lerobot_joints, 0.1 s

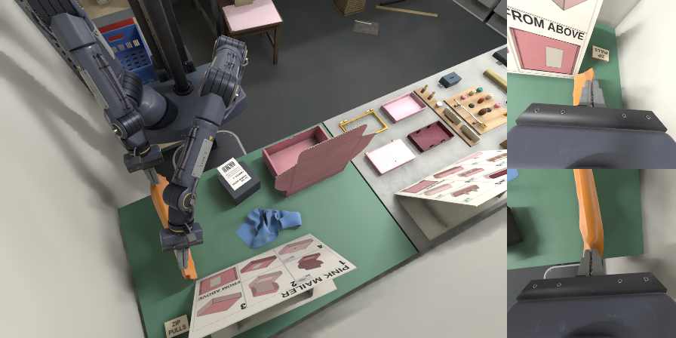R joints -64 20 -65 138 -39 11 37, 374 -223 949, 40 -9 -91, -1 -100 10, 2. L joints -31 75 7 50 -46 28 61, 677 -214 948, 59 -35 -73, -11 -93 36, 2. Torso joints 530. Base. Camera 859 -40 1754, -42 16 -89, 41 91 -3
{"right_j1.pos": -64.1, "right_j2.pos": 20.4, "right_j3.pos": -64.9, "right_j4.pos": 138.2, "right_j5.pos": -39.0, "right_j6.pos": 11.5, "right_j7.pos": 36.6, "right_grip.pos": 2, "left_j1.pos": -31.3, "left_j2.pos": 74.7, "left_j3.pos": 6.6, "left_j4.pos": 49.8, "left_j5.pos": -45.7, "left_j6.pos": 28.3, "left_j7.pos": 60.9, "left_grip.pos": 2, "t1.pos": 529.8, "forward.pos": 0.0, "left.pos": 0.0, "turn_left.pos": 0.0}

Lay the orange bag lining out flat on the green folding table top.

{"right_j1.pos": -64.3, "right_j2.pos": 31.3, "right_j3.pos": -60.8, "right_j4.pos": 138.6, "right_j5.pos": -35.1, "right_j6.pos": 6.7, "right_j7.pos": 41.5, "right_grip.pos": 4, "left_j1.pos": -29.0, "left_j2.pos": 74.0, "left_j3.pos": 6.0, "left_j4.pos": 53.7, "left_j5.pos": -45.6, "left_j6.pos": 25.8, "left_j7.pos": 60.5, "left_grip.pos": 4, "t1.pos": 529.7, "forward.pos": 0.0, "left.pos": 0.0, "turn_left.pos": 0.0}
